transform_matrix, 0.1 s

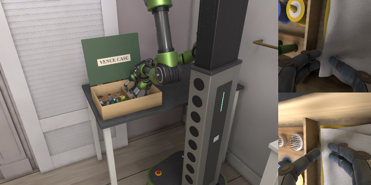R 455 150 40, 30 31 -90, -11 -93 -36, 14, tips 0 -16 146, 12 15 147, -12 15 147. L 299 181 43, 21 34 -92, -15 -92 -37, 14, tips 0 16 145, 12 -15 146, -12 -15 147. Base. Camera -668 861 715, 72 -51 -46, -60 -80 -4
right matrix: 0.947 -0.110 0.303 0.455 -0.209 -0.926 0.315 0.150 0.246 -0.361 -0.900 0.040; gripper: 0.014; thumb: 0.000 -0.016 0.146; index: 0.012 0.015 0.147; middle: -0.012 0.015 0.147
left matrix: 0.967 -0.147 0.208 0.299 -0.212 -0.916 0.340 0.181 0.140 -0.373 -0.917 0.043; gripper: 0.014; thumb: 0.000 0.016 0.145; index: 0.012 -0.015 0.146; middle: -0.012 -0.015 0.147
base: 0.000 0.000 0.000

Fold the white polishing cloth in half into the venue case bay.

right matrix: 0.950 -0.126 0.287 0.454 -0.211 -0.933 0.291 0.150 0.231 -0.337 -0.913 0.046; index: 0.012 0.014 0.146
left matrix: 0.970 -0.154 0.190 0.298 -0.209 -0.926 0.315 0.181 0.127 -0.345 -0.930 0.047; middle: -0.012 -0.015 0.146
